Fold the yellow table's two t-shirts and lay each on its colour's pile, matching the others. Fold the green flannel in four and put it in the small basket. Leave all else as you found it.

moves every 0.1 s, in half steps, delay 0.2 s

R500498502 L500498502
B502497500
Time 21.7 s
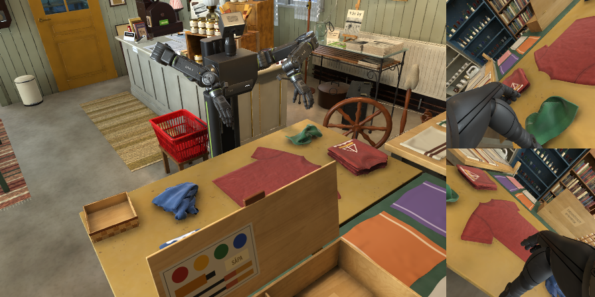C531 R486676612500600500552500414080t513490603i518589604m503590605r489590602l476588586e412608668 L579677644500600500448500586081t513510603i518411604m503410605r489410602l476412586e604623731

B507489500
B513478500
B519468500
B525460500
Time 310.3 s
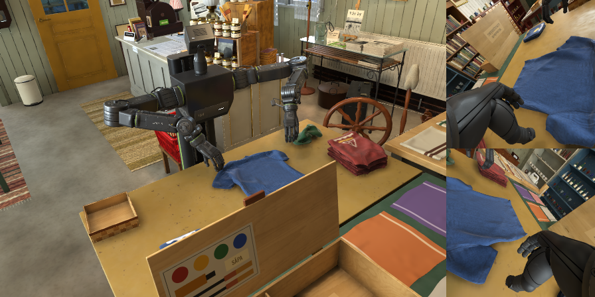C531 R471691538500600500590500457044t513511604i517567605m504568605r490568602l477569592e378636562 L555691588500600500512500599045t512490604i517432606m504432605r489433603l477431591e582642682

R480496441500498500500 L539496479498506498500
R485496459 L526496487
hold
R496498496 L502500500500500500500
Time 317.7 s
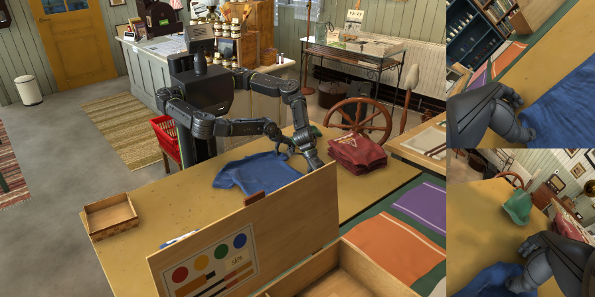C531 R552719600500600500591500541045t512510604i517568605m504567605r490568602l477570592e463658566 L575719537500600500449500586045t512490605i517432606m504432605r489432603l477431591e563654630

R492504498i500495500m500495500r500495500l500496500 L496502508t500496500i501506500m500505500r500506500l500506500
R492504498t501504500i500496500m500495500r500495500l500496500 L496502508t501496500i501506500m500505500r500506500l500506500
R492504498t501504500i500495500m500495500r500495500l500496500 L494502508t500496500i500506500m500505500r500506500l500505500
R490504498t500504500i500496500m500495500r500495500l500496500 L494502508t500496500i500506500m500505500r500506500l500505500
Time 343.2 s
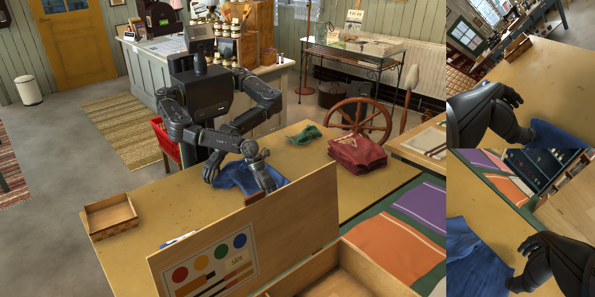C531 R524709508500600500552500414049t513508604i518570606m503570605r490571602l477572592e441653554 L468709545500600500576500565049t513492605i518430605m503429606r490429602l477428592e539656612

R496516498 L500514502
R496520498 L498518502
R498522500 L500520502
R498522502 L500522502
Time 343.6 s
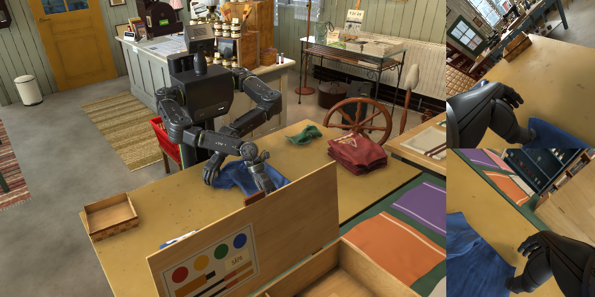C531 R523712507500600500552500415049t513508604i518570606m503570605r490571602l477572592e441654554 L468712545500600500576500565049t513492605i518430605m503429606r490429602l477428592e539657612

R498520502 L500522504
R498518502 L500520504
R500518502e510506504 L500518502
R500516502 L500518502e496506498
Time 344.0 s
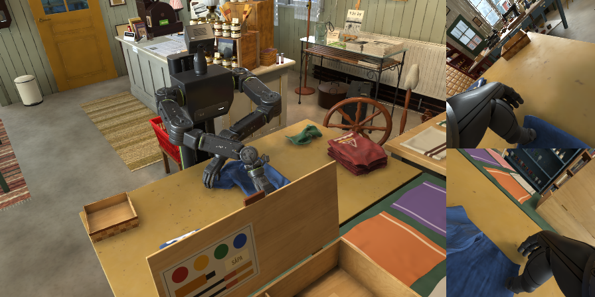C531 R523716507500600500552500414049t513508604i518570606m503570605r490571602l477572592e441656554 L468716545500600500576500565049t513492605i518430605m503429606r490429602l477428592e538660612

R500512502 L500516502
hold
R500502504
hold
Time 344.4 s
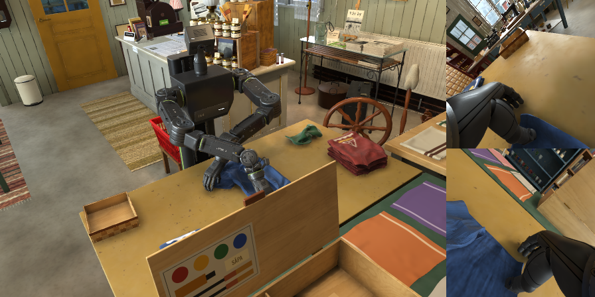C531 R523719507500600500552500415049t513509604i518570606m503570605r490571602l477572592e442658554 L468719545500600500576500565049t513492605i518430605m503429606r490429602l477428592e538661612

hold
R498502504t500506500i500495500m500495500r500495500l500494500 L502502504500500500500t500494500i500505500m500505500r500505500l500503500
R496502506 L504502506
R496502508i500495500m500495500r500495500l500494500 L506502506t500494500i500505500m500506500r500505500l499503499
R496502508t500505500i500495500m500495500r500495500l500494500 L508502506t501495500i500505500m500506500r500505500l499502499
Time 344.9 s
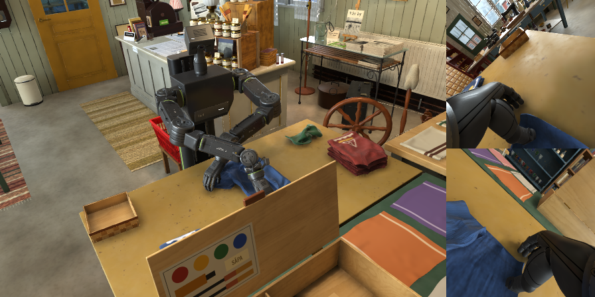C531 R523719507500600500552500415045t512510604i518567606m503568605r490568602l477568592e442658554 L468719545500600500576500565045t512490605i518433605m503432606r490432602l478430592e538661611

R496502508i500494500m500495500r500495500l500494500 L508502506t501495500i500505500m500506500r500505500l500503500
R496502508t501504500i500494500m500495500r500495500l500495500 L506502506i500505500m500506500r500505500l500506500
R496502508t501504500i500494500m500495500r500495500l500495500 L506502506t500496500i500505500m500506500r500506500l500506500
R496502508t501504500i500494500m500495500r500495500l500495500 L506502506t500496500i500505500m500506500r500506500l500505500
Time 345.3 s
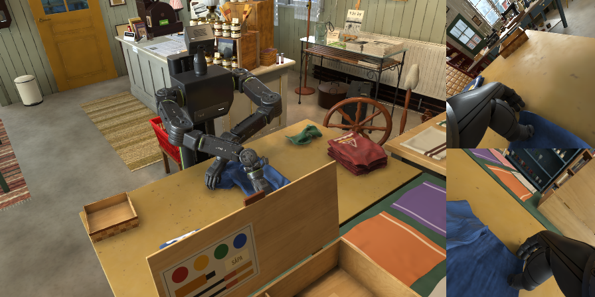C531 R522719508500600500552500415035t512514604i518562606m503562605r490563602l477562592e441658554 L469719546500600500576500565035t513486604i518438605m503439606r490437602l477433592e539661612

R496502508t501504500i500494500m500495500r500495500l500495500 L506502508t500496500i500505500m500506499r500506500l500505500
R496502508t500504501i500494500m500495500r500495500l500495500 L506502508t500496500i500505500m500506499r500506500l500505500
R496502510i500494500m500495500r500495500l500495500 L506502506t500496500i500506500m500506500r500506500l500505500
R496502510t500504500i500494500m500495500r500495500l500495500 L506502506t500496500i500506500m500505500r500506500l500505500
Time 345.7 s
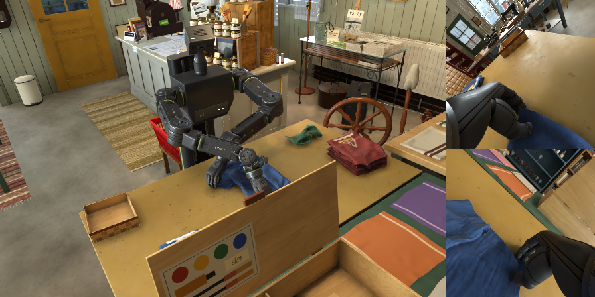C531 R521719509500600500552500414022t512520604i518553606m503555605r490556602l476555592e439657554 L470719547500600500576500565022t512480604i517445605m503447605r490446602l477441592e540661613

R496502508t501505500i500493500m500495500r500495500l500495500 L506502506t500496500i500506500m500505500r500506500l500505500
R496502508t501505500i500493500m500495500r500494500l501495500 L506502508t500496500i500506500m500505500r500506500l500505500
R496502508t501504500i500493498m500494499r500494500l501495500 L506502508t500496500i500506500m500505500r500506500l500505500
R496502508t500505500i500493498m500494500r500494500l500495500 L506502506t500496500i500507499m500506500r500506499l500505500
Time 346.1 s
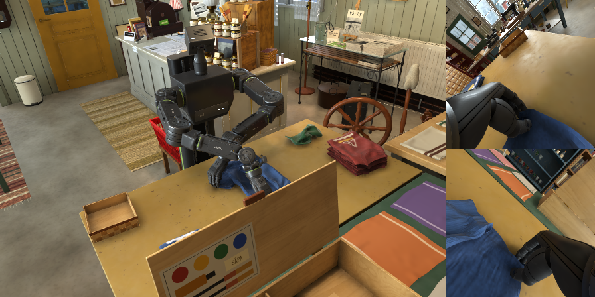C531 R521719511500600500552500414009t512525604i518546606m503549606r490549602l476548592e438657553 L471719548500600500576500565010t513475604i518452606m503453605r490453603l477447592e541661613

R496502508t500505500m500495500r500494500l500495500 L506502506t500496500i500507498m500506499r500506499l500505500
R496502508t500506500i500499500m500495500r500494500l500495500 L506502506t500496500m500505499l500505500
R496504508t500502499m500494499 L504502506l500505500
Rt502518493i498489495m501494497 Lt500496501l500505500
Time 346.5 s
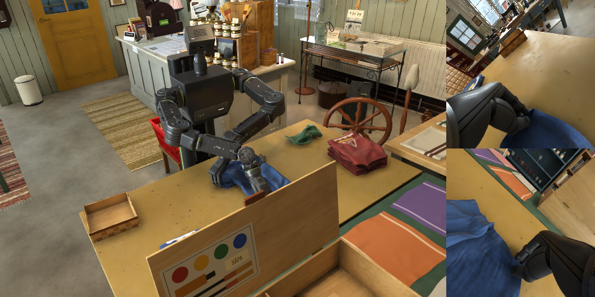C531 R520719512500600500552500415002t512528605i518542605m503544606r489542603l476542592e437657553 L472719549500600500576500565000t513471604i518459605m503460606r490461602l477454592e543660614

R498504504t504532484i497480490m501491494 Lt500495500l500504500
Rt506542474i495476486m501488492 Lt500497500i500502499m501502499
Lt502483493i499510496m502507497
Ri496477486 Lt504469483i497518491m502511494
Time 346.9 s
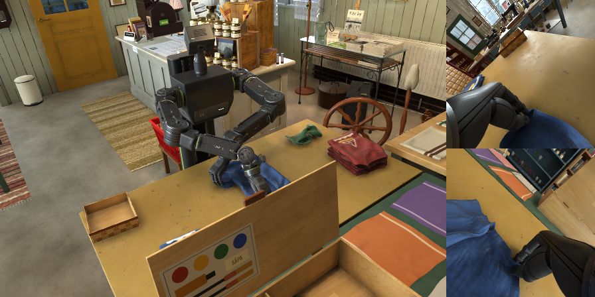C531 R520719512500600500552500415000t512529605i518540605m503542606r490539603l477540592e437657553 L473719549500600500576500565000t512469605i518458606m502459606r490462602l476459592e543660614

Lt506460474i496524487m502514492
Lm501514491
hold
Li496524486
hold
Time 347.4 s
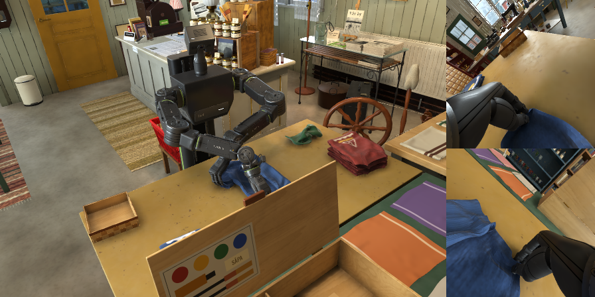C531 R520719512500600500552500415000t512530604i518541605m504542606r490538603l477539592e437657553 L473719549500600500576500565000t512467604i518458606m503460606r490462602l477460592e543660614

L500500502
R500496502 L502490502
R500490502 L504478504
R500486502 L504468504
R502482504 L506464508
R504480506 L508462510
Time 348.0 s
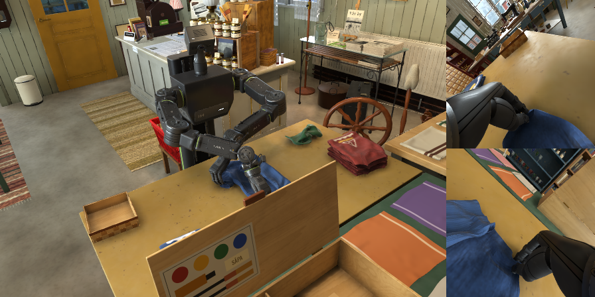C531 R520719512500600500552500414000t512531604i518541605m504542606r490538603l477539592e436656553 L473717549500600500576500565000t512467604i519458605m503460606r490462602l477460592e544660615

R504480506 L512462510
R506480506e508486502 L514462510
R506480506 L518460513498500502500
R510480508498500502500 L523460517496500504500
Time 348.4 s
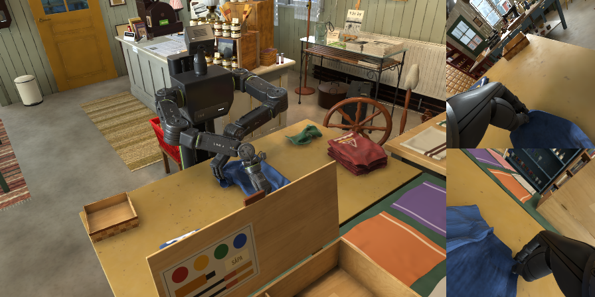C531 R520716513500600500552500415000t512531604i518541605m504542606r490538603l477539592e436655552 L474712550500600500576500565000t512467604i519458605m503460606r490462602l477460592e546656616

R512480510498500504500 L529460521496500506500
R514482512498500506500 L533462523496500506500
R516482513496500506500 L535466525494500508500e541488531
R516484513496500506500 L537472525494500508500
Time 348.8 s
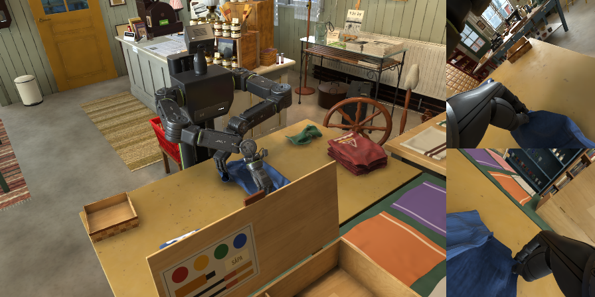C531 R522712514498600499552500415000t512531604i518541605m504542606r490538603l477539592e438652553 L479704553498600497576504565000t512467604i519458605m503460606r490462602l477460592e551653619

R514486510496500508500 L537478525492500510500
R514490512496500508500 L535482525492500510500
R514492510494500508500 L535486525492500510500
R514492510494500508500 L533488523492500510500
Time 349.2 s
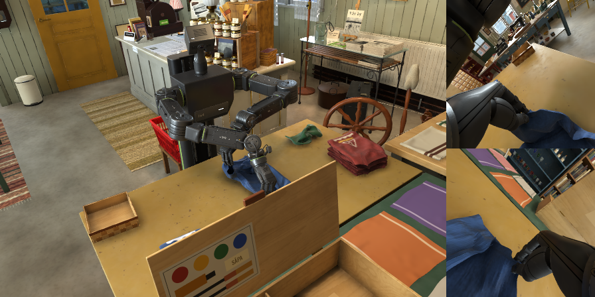C531 R524710515495600497552500415000t512531604i518541605m504542606r490538603l477539592e442651554 L485699556493600494575509565000t512467604i519458605m503460606r490462602l477460592e559651625

R512492510496500508500 L531490521494500508500
R512494510496500506500 L529492521494500508500
R510496508496500506500 L525494519494500508500
L518496513
